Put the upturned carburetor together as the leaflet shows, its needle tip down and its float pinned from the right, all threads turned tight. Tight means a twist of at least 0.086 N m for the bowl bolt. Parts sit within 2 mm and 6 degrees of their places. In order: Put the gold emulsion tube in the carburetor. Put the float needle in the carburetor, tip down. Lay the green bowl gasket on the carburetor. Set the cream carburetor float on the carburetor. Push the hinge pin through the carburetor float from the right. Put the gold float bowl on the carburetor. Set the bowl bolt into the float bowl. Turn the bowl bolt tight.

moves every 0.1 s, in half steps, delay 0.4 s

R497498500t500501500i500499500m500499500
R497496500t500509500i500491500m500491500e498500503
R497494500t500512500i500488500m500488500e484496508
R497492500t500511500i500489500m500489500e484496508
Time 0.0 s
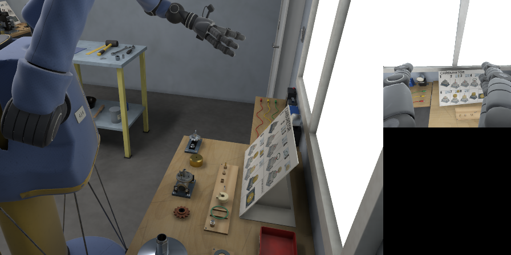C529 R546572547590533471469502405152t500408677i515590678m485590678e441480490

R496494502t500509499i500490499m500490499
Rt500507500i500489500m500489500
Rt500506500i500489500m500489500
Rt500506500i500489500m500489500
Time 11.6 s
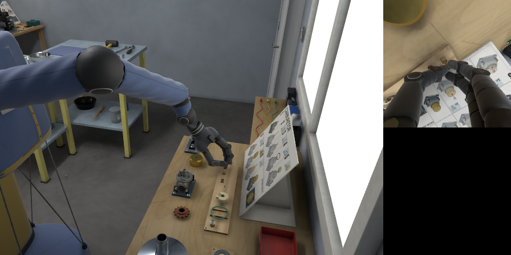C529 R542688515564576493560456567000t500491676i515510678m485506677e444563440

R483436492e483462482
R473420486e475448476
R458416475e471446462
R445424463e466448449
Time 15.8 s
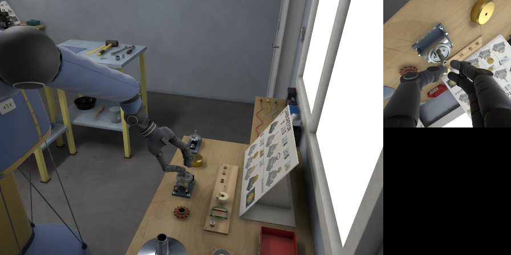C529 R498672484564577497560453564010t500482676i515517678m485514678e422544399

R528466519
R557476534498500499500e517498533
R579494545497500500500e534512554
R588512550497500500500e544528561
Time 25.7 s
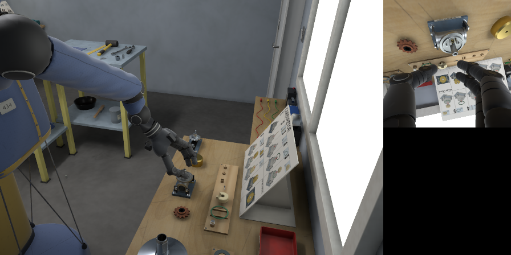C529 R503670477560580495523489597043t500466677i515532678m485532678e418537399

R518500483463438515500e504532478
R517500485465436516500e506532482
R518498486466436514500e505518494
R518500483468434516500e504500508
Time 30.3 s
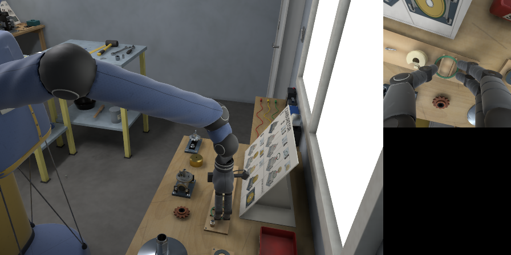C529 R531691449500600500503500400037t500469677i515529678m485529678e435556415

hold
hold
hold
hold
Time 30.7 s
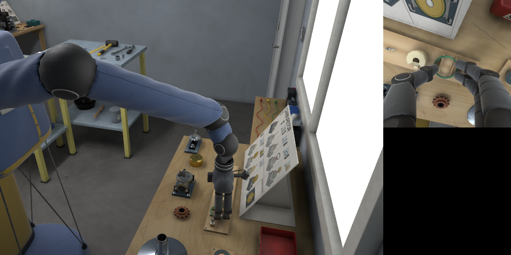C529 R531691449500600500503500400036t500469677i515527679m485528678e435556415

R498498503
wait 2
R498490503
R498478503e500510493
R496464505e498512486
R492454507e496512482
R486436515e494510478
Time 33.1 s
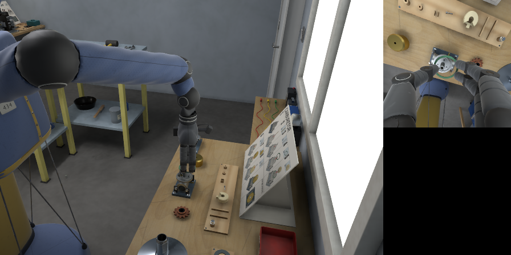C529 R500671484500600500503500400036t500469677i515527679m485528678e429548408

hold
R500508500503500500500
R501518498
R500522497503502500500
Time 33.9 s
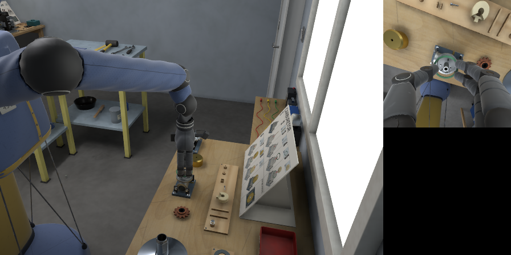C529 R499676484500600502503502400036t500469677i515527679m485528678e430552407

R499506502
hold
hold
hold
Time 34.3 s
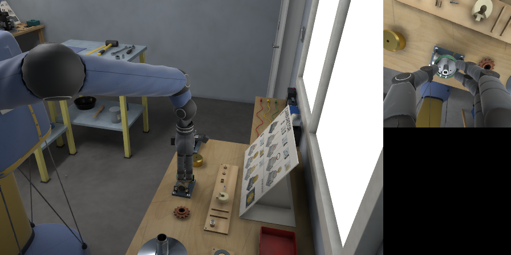C529 R499679484501600502502502400036t500469677i515527679m485528678e430554407

Ri500497499m500497499
Rt500502499i500499499m500499499
Rt500497499i500504499m500504499
Rt500494500i500508500m500507500
Rt500494500i500509500m500508500
Ri500506500
Ri500502500m500502500
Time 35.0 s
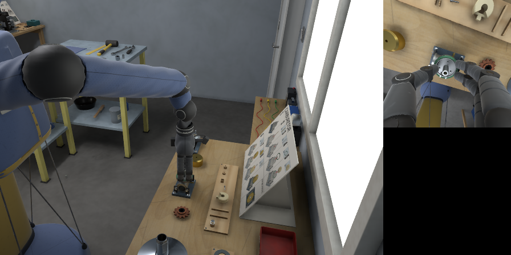C529 R499680484501600502502502400036t500469677i515527678m485528678e430554407

hold
R498494503
R499476502
R504456498
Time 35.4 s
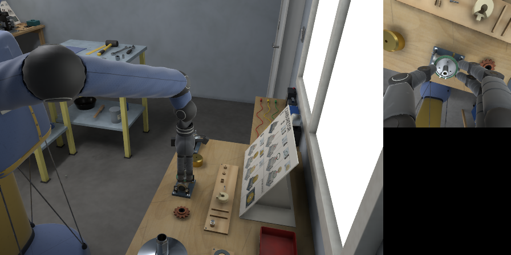C529 R499680484501600502502502400050t500463677i515536678m485536678e430554407

R520448490498498493500
R539452482497498485500
R551472476495496476500
R552494475493496470500
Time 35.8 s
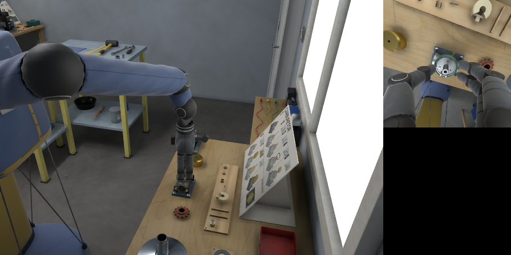C529 R500674484501600502503502400050t500463677i515535678m485535678e429551406

R548504477493496467500e491498483
R544506479494496465500
R543506480492496464500
R541510479491496465500
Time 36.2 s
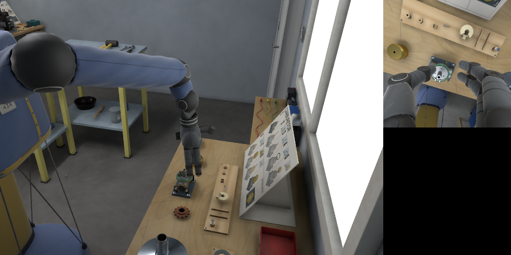C529 R512670478520598498505497400050t500463677i515535678m485535678e427548404

R542514482491496465500
R543522480491496465500
R543534480493496467500
R540544480493498470500e513560477
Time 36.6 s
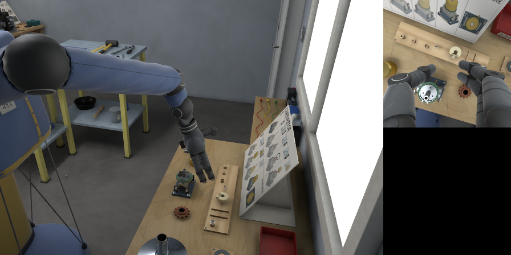C529 R521672473540591494507491401050t500463677i515535678m485535678e425548401

R531548483496498479500e514574473
R520542490499498489500e511566479
R510524497
R500504503500500497500
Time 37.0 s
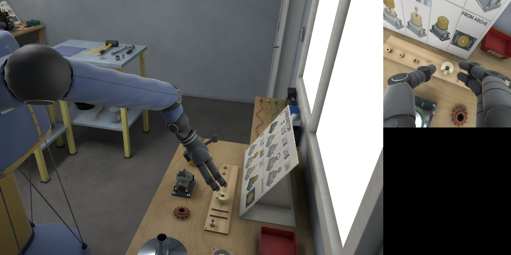C529 R532678468560580491506484402050t500463677i515535678m485535678e427555398

hold
R498498503
hold
hold
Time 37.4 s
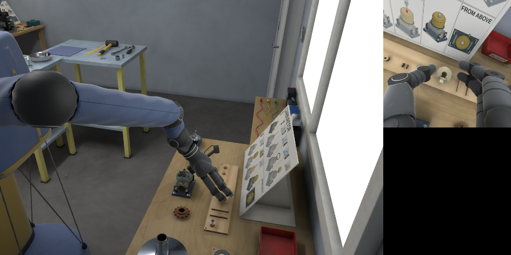C529 R535684467564577490506483402050t500463677i515535678m485535678e428563396

hold
R499498502
hold
hold
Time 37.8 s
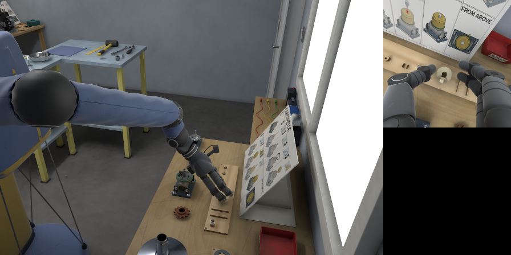C529 R535685467564576490506483402050t500463677i515535678m485535678e428563396

hold
R496512505
R495526506
R498530506500498500500
R499522504
hold
R496500502
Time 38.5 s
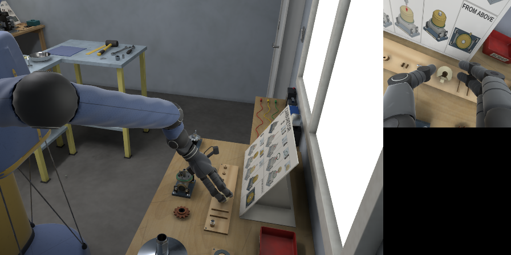C529 R534688467564577490506483402050t500463677i515535678m485535678e429565396

hold
hold
hold
hold
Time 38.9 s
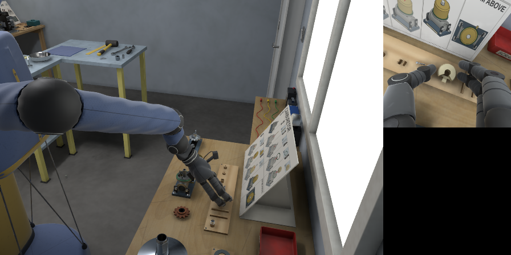C529 R534691467564577491507483402050t500463677i515535678m485535678e430567396

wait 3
R499496502t500505500i500495500m500495500
hold
Rt500505500i500495500
R498496503t500501500i500499500m500499500
Rt500504499i500497500m500497500
Rt500506498i500496499m500496499
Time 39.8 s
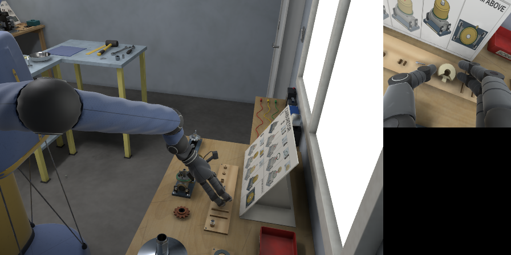C529 R534691467564577491507483402043t500466677i515532678m485532678e430567396

hold
Ri500497499m500495499
hold
Rt500503500
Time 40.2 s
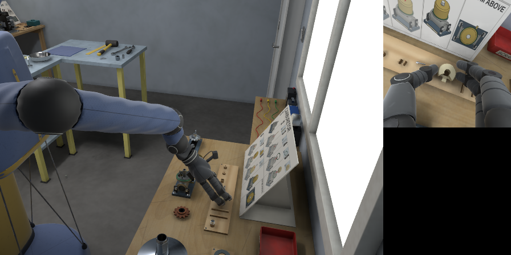C529 R534691468564577491507483402038t500469676i515529678m485531678e430567396

hold
R499492502
R499484502
R496474502
R494462505
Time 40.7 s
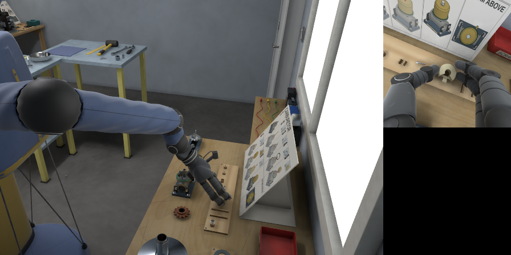C529 R534691468564577491507483402036t500470676i515526677m485531678e430567396

R490444507
R481428511
R465422519e483452502
R450426529
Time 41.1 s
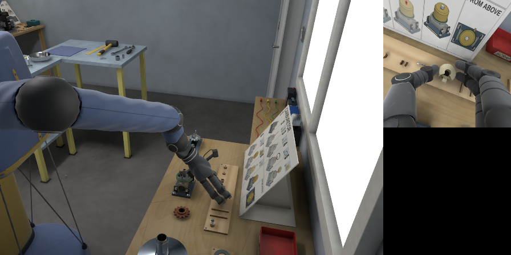C529 R534688468564577491507483402036t500470676i515526677m485531678e428565395

R434442537
R421466543
R417482545
R420494545e505478526
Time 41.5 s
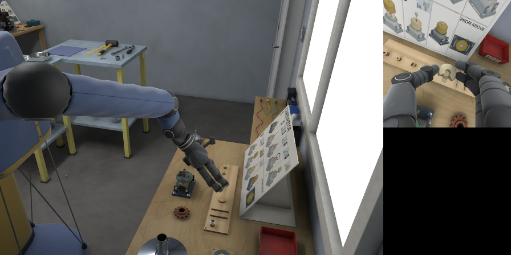C529 R529673470564576491507483402036t500470676i515526677m485531678e424554395

R431500540
R443508535
R455516526
R467518520
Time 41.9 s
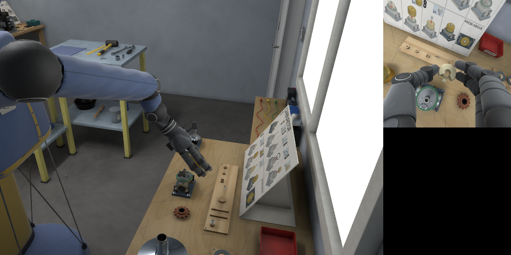C529 R512666479564576492507483402036t500470676i515526677m485531678e423547398

R476516515
hold
hold
hold
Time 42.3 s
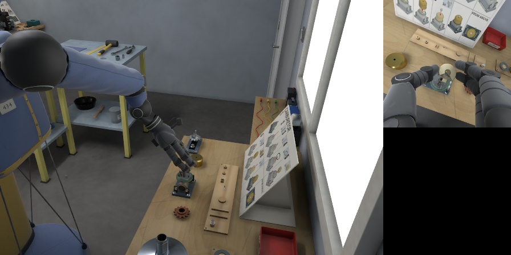C529 R501668485564576491507483402036t500470676i515526677m485531678e425546403

R499504502497500498500
R499512502494500495500
R498514503494500495500
R498514503
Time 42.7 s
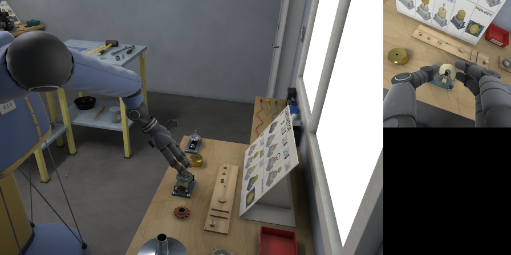C529 R499670486564576491507483402036t500470676i515526677m485531678e426547404

R497514500
R497512500
R499510502
R498510503
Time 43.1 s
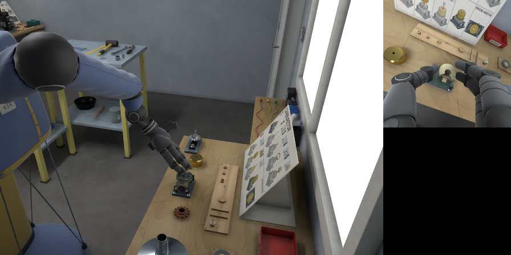C529 R499673486566574489507479402036t500470676i515526677m485531678e428548407

R498510503
R499508502e502508497
R499504502e501504498
hold
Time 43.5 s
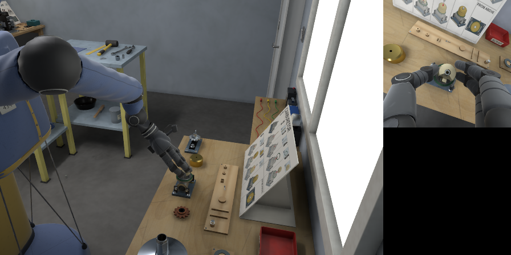C529 R499676486566574489507479402036t500470676i515526677m485531678e429550408

hold
Rt500504499
Rt500497502i500508503m500504502
Rt500474506i500526506m500519504
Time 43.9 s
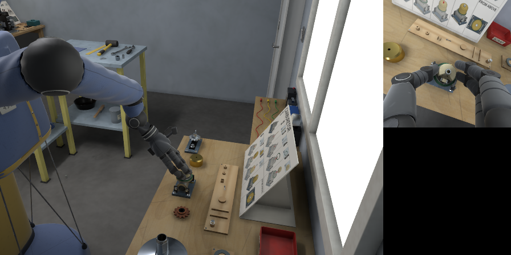C529 R499678486566574489507479402036t500470676i515526677m485531678e430551408

Rt500452504i500551504m500538505
Rt500447498i500552499m500554498
Rt500463495i500536496m500542496
Ri500519496
Rt500492498i500509497m500509497
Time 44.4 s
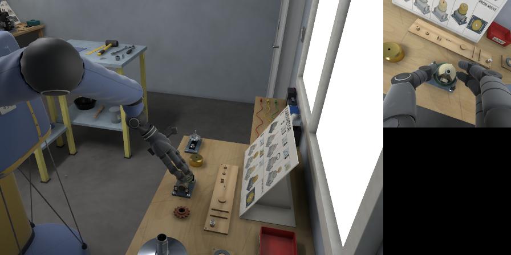C529 R499678486566574489507479402079t500447682i515550683m485548683e430551408

hold
Rt500496499
R500484503t500508500i500493500m500492500
R506460502t500512500i500488500m500488500
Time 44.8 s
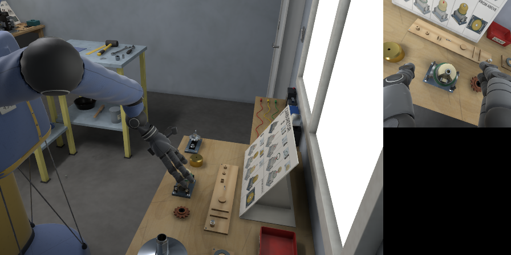C529 R499678486566574489507479402152t500411678i515588679m485589679e430551408

R527452501508508506500i500489500m500488500
R557464498522522517500t500508499i500490499m500489499
R578486497529534528500t500507499i500490499m500489499
R581508497533540533500t500506500i500489500m500489500e517542498
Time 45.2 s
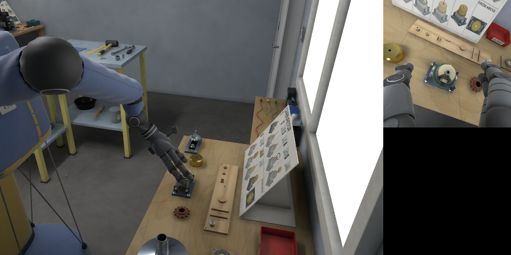C529 R500674486566574489507479402144t500416678i515583679m485583679e428549407

R576518500533546536500t500507500i500488500m500488500
R570518498529550538500t500507500i500487500m500487500
R567522498525550537500t500508500i500488500m500488500
R568532497521550539500t500508500i500488500m500488500e548560569
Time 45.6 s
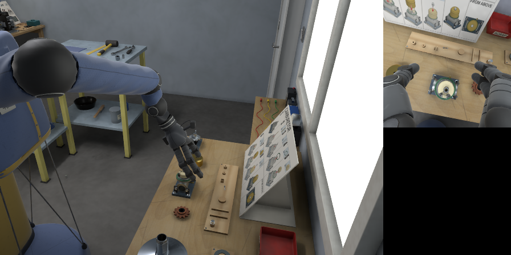C529 R514672485549587491485498401121t500425677i515570678m485569678e429553405

R565544497516548538500t500508500i500488500m500487498e548546598
R557552498510542530500t500509500i500488496m500488494e548552608
R543550500504532521500t500510500i500488490m500488489e537560586
R527546501503516510500t500510499i500487483m500487484
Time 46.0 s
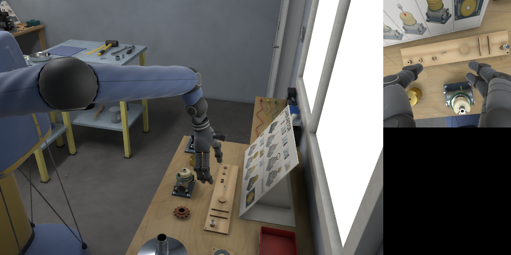C529 R529678484518598497448507415098t500434677i515555678m485554678e438565415

R516530499t500510500i500489486m500489488
Rt500511493i500490491m500490493
R498500503498500499500t500512488i500490497m500491498
R498498503t500512484i500488499m500487499
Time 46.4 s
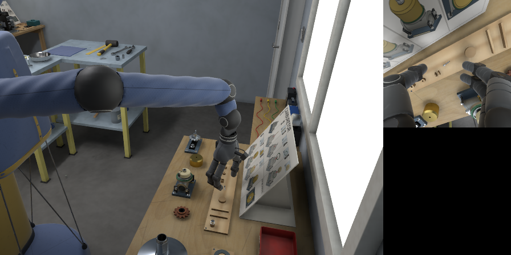C529 R539690484500600500428500430070t500445677i515539669m485538667e445575433

Rt500512488i500488500m500488500
Rt500510493i500494500m500495500
Rt500508497i500495500m500496500
Rt500506499i500497500
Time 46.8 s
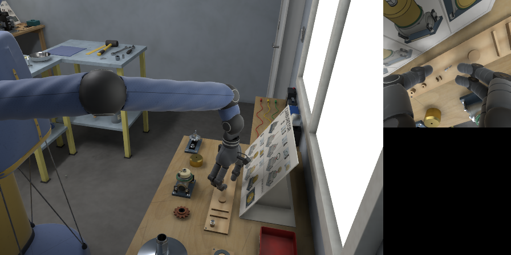C529 R540692484500600500428500430043t500460666i515526660m485525660e446576434

Rt500505500i500497500
Rt500507500
Rt500506500m500499500
Rt500506500
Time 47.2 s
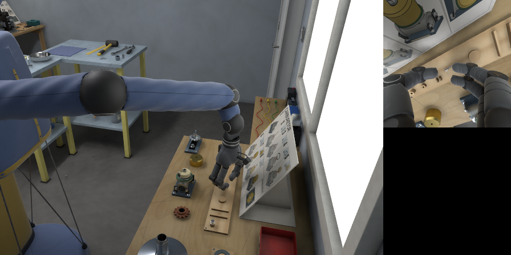C529 R540692484500600500428500430023t500472658i515518660m485518660e446576434

Rt500505500
Rt500501500i500499500m500499500
Rt500501500i500499500m500500501
Rm500499500
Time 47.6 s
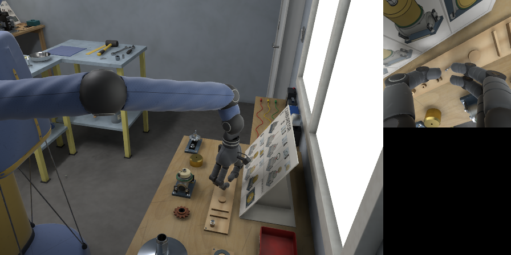C529 R540692484500600500428500430015t500479659i515517660m485517660e446576434

Rt500502500i500501500m500501500
R497502500i500501500
R497518500500498500500
R499530502
R499528502
R499518502m500499500
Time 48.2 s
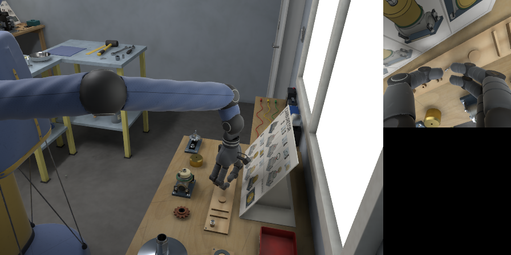C529 R540692484500600500428500430012t500481659i515517660m485517660e446576434

hold
hold
hold
Rt500505500i500495500m500495500
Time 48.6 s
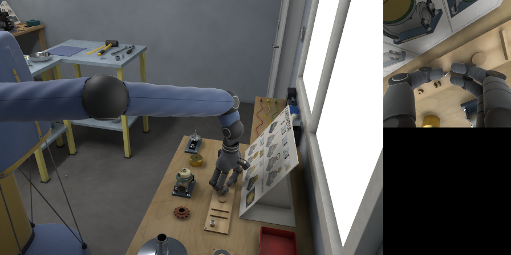C529 R540698484500600500429500430012t500482659i515517660m485517660e447580434

hold
Rm500495500
Rt500504500i500495500m500495500
Ri500495500m500495500
Rt500504500
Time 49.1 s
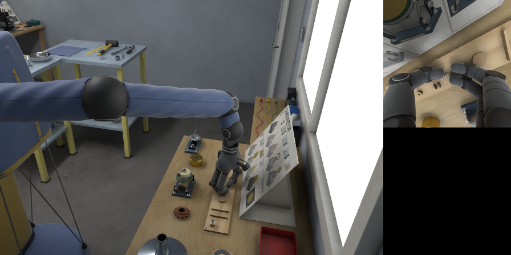C529 R540698484500600500429500430006t500485658i515514660m485513660e447580434

Rt500501500i500499500m500500501
Rt500501499i500499499m500499499
Rt500502498i500498499m500498499
hold
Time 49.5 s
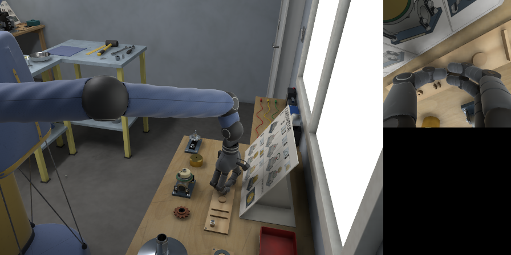C529 R540698484500600500429500430000t500489659i515509660m485508660e447580434

hold
Rt500501500
hold
Rm500499500
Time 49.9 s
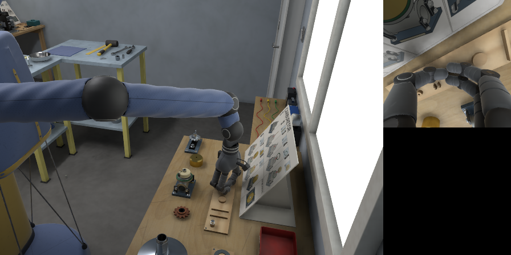C529 R540698484500600500429500430000t500491657i515507659m485506659e447580434

hold
R498494503i500499500
R498484503
R499476502500496500500
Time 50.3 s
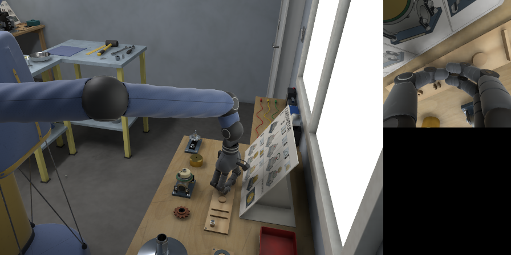C529 R540698484500600500429500430000t500491657i515507659m485506659e447580434

R498478499498484499500
R498486499498474499500m500498500
R500490500500468500500
R501492498500466500500
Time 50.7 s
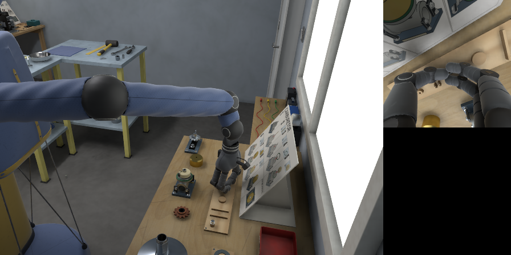C529 R540696484500600500430500429000t500491657i515506659m485506659e446579434

R500494497500466500500t500502499i500499500m500499499
R501496498500466500500
R501496498500466500500
R500496497500468500500
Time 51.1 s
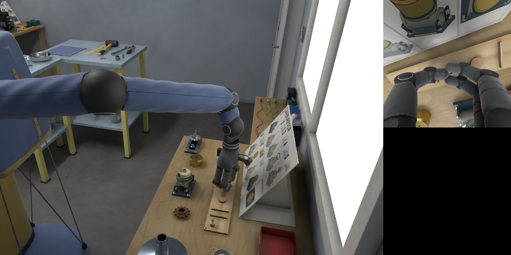C529 R540694483500600500450500413000t500491658i515506659m485505660e446575435

R501498496498468499500
R500500497498466499500
R501498498500466500500
R501500498500468500500e504512508
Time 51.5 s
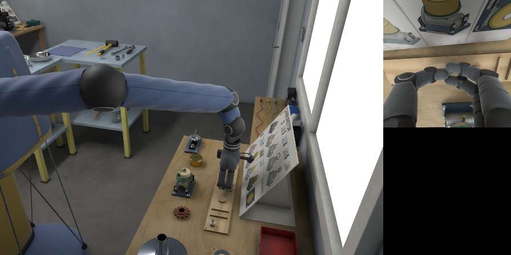C529 R541694482500600500471500404000t500492657i515506659m485505659e446573436

R500504500500470500500e505520504
R500510500500474500500
R500514500
R499516502500496500500
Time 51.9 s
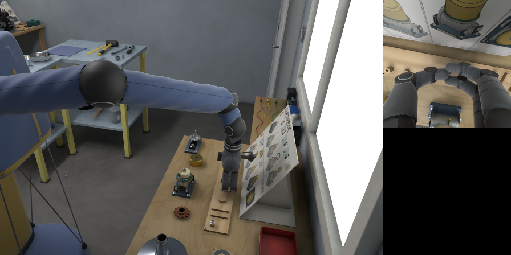C529 R542694481500600500496500400000t500492657i515506659m485505659e446572437

hold
hold
hold
hold
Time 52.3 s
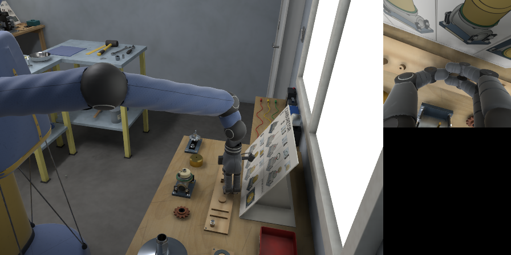C529 R542698481500600500508500400000t500492657i515506659m485505659e446574437

hold
Rt500497500i500503500m500504500
Rt500491502i500509501m500510501
Rt500488501i500512501m500513501
Ri500510501
Ri500506500
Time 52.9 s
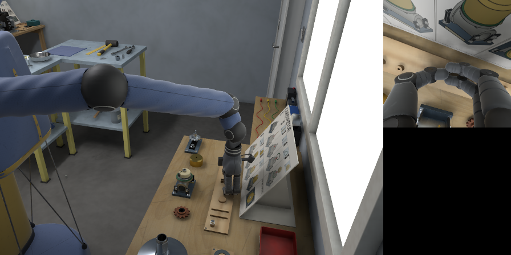C529 R542698481500600500508500400000t500492657i515506659m485505659e446574437

hold
hold
R498482503t500502500i500499500m500499500
R496472502498506499500t500504499i500498499m500498499
